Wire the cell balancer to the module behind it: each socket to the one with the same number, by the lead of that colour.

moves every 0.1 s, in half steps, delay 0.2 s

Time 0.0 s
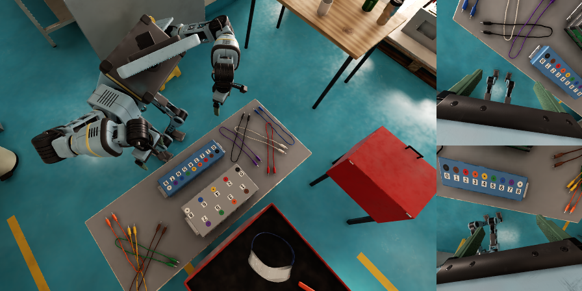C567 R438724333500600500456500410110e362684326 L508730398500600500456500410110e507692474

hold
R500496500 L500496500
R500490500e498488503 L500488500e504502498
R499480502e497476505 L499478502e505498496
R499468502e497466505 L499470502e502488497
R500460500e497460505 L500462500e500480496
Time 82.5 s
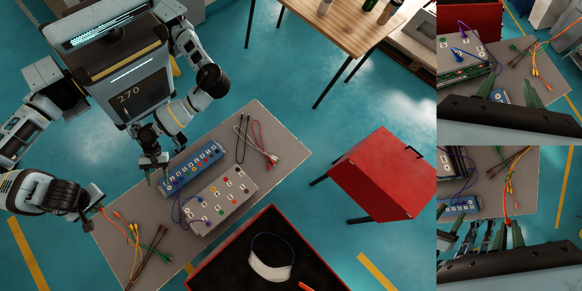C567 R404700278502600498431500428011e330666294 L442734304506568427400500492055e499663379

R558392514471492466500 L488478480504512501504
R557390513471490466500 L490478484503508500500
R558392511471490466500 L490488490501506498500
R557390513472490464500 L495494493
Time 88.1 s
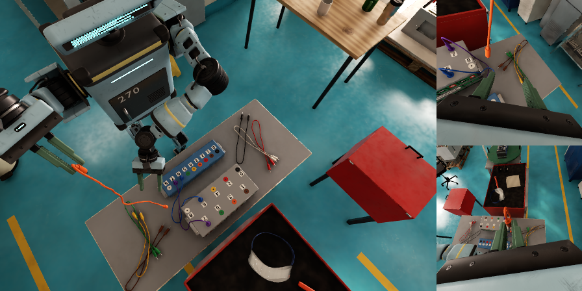C567 R431613284557571459442500418011e351632299 L438726298497571429400500504059e497656379

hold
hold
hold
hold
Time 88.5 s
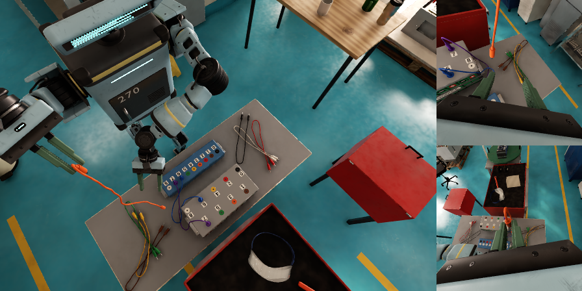C567 R431613285557571459442500418011e351632299 L438726298497571429400500504059e497656379

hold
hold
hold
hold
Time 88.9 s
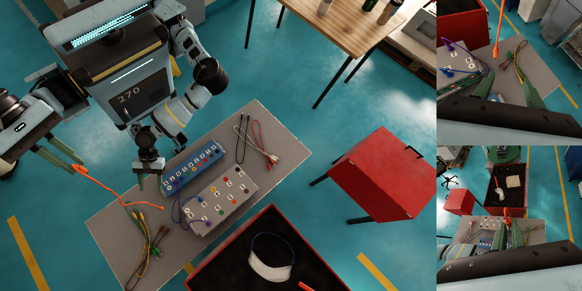C567 R431613284557571459442500418011e351632299 L438726298497571429400500504059e497656379

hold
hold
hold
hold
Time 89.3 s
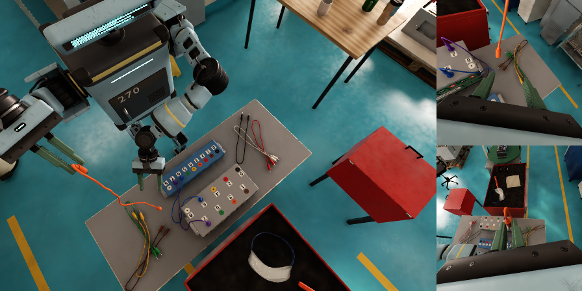C567 R431613284557571459442500418011e351632299 L438726298497571429400500504059e497656379

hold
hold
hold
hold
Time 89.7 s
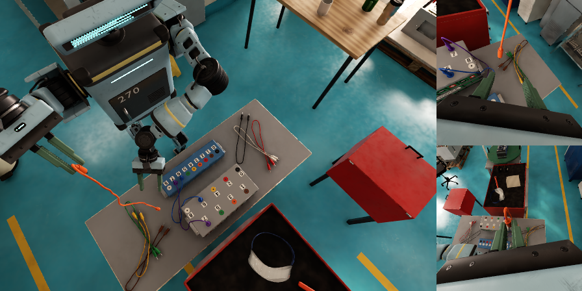C567 R431613284557571459442500418011e351632299 L438726298497571429400500504059e497656379

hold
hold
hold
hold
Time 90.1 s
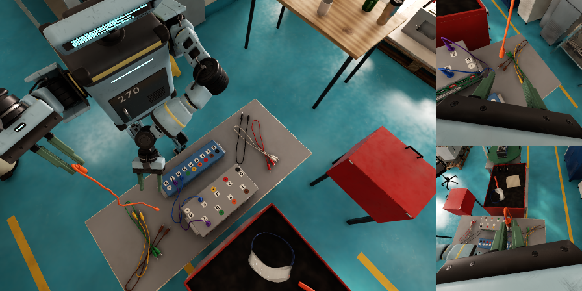C567 R431613284557571459442500418011e351632299 L438726298497571429400500504059e497656379

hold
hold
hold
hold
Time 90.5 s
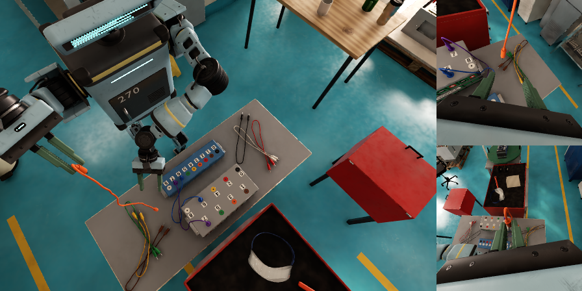C567 R431613284557571459442500418011e351632299 L438726298497571429400500504059e497656379

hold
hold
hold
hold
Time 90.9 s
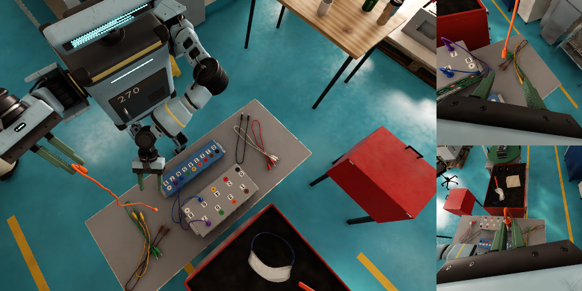C567 R431613284557571459442500418011e351632299 L438726298497571429400500504059e497656379

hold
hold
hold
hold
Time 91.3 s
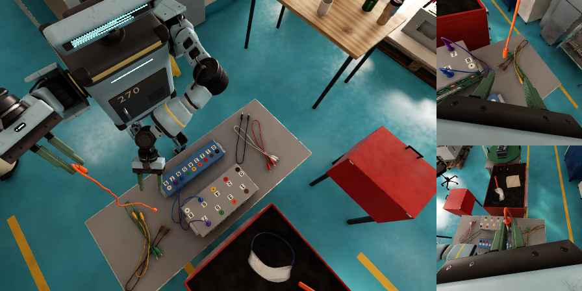C567 R431613284557571459442500418011e351632299 L438726298497571429400500504059e497656379

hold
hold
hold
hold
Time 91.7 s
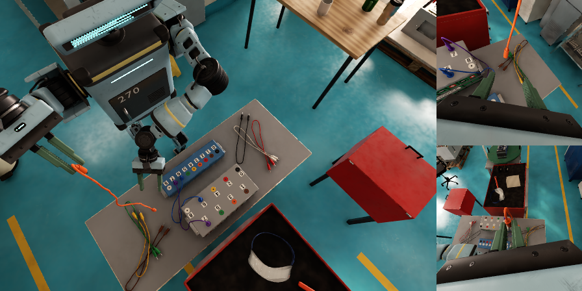C567 R431613284557571459442500418011e351632299 L438726298497571429400500504059e497656379

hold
L506506484500500500496
L512512466500500500488
R501500498 L517516452
L517516442
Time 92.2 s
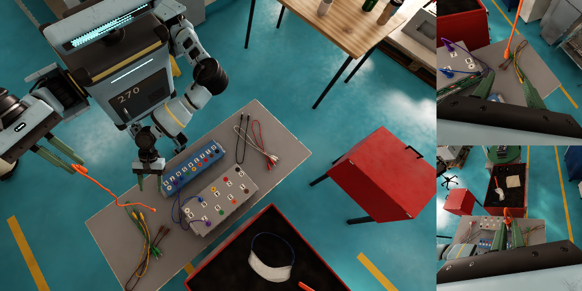C567 R431613285557571459442500418011e351632299 L438727297497571429400500504057e496657378

L512514445
L505508453
L502502460
L500500469
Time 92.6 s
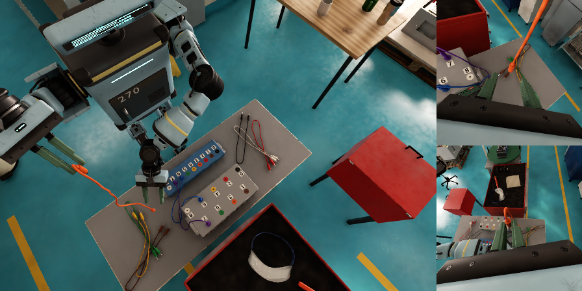C567 R431613284557571459442500418011e351632299 L441730285497571430400500504047e492661376

L498500483
L501500496
hold
L500498500500500500460
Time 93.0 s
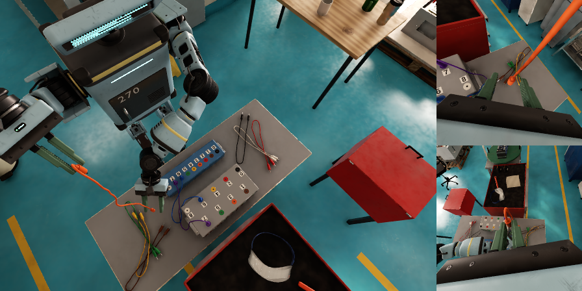C567 R431613284557571459442500418011e351632299 L441730278497571430400500504047e488664374

L500498500500500500460
L500500500500500500460
hold
hold
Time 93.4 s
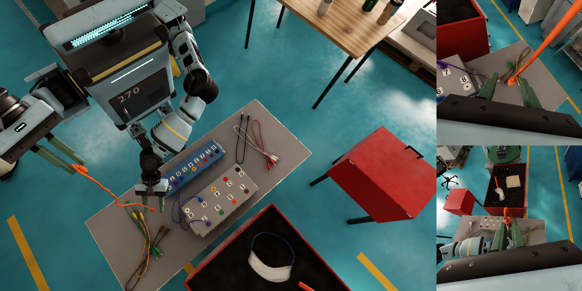C567 R431613284557571459442500418011e351632299 L441730278497571429400500504047e488664374

L500500500500500500464
hold
hold
R500502500 L502500501
